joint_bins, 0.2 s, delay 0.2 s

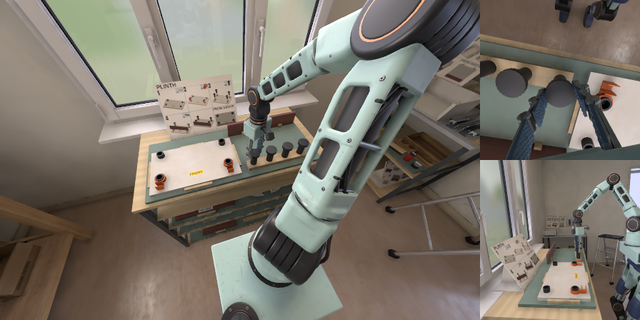R joints 57 30 52 120 -33 46 -10, 428 -94 122, 0 0 -100, -43 90 0, 50. Torso joints 426. Base. Head -17 52. Camera -8 112 676, 59 -18 -79, -30 -95 0

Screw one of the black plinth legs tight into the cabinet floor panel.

133 125 140 123 131 138 103 74 128 128 128 128 128 128
